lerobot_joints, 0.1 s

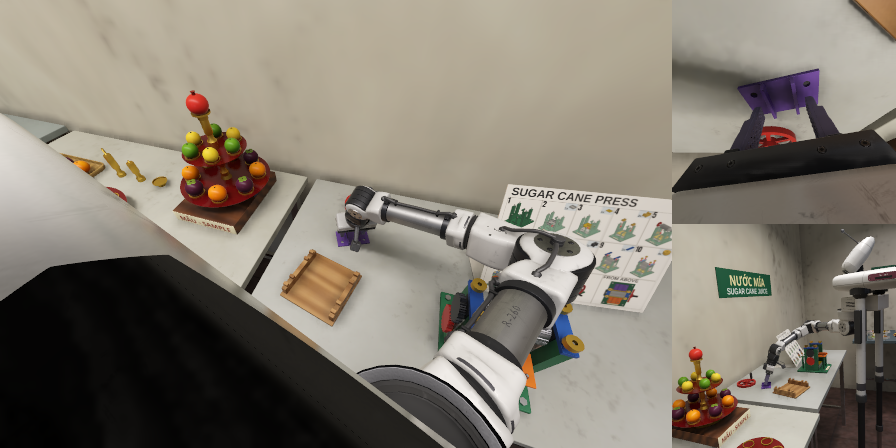R joints 22 87 -106 108 65 -62 -129, 700 298 33, 28 24 -93, -68 74 -1, 58. Torso joints 682. Base. Head 34 49. Camera 235 44 671, 54 37 -75, 57 -82 0
{"j1.pos": 21.5, "j2.pos": 87.3, "j3.pos": -106.1, "j4.pos": 107.5, "j5.pos": 64.7, "j6.pos": -61.6, "j7.pos": -128.8, "grip.pos": 53, "t1.pos": 682.2, "forward.pos": 0.0, "left.pos": 0.0, "turn_left.pos": 0.0, "pan.pos": 34.4, "tilt.pos": 48.7}

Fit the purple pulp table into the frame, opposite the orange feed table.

{"j1.pos": 21.3, "j2.pos": 86.2, "j3.pos": -107.1, "j4.pos": 106.9, "j5.pos": 63.3, "j6.pos": -60.9, "j7.pos": -128.5, "grip.pos": 53, "t1.pos": 682.3, "forward.pos": 0.0, "left.pos": 0.0, "turn_left.pos": 0.0, "pan.pos": 34.4, "tilt.pos": 48.7}
